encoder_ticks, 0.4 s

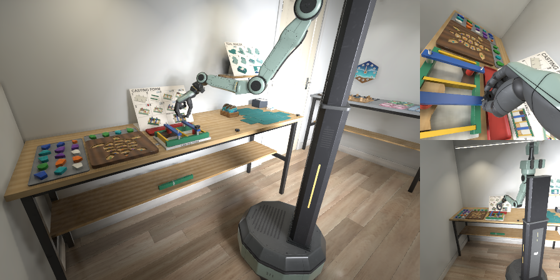R joints -5 23 76 21 -66 -34, 704 136 123, 2 1 -100, 81 59 2, 24, tips 20 35 148, 31 77 150, 7 79 150, -14 51 67. Torso joints 832. Base. Camera -40 1166 488, 43 -81 -39, -88 -47 1
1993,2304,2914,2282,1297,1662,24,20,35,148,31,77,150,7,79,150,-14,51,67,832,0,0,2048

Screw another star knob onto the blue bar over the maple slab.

1992,2303,2915,2278,1300,1668,9,21,54,143,29,67,147,8,68,145,-14,51,67,832,0,0,2048
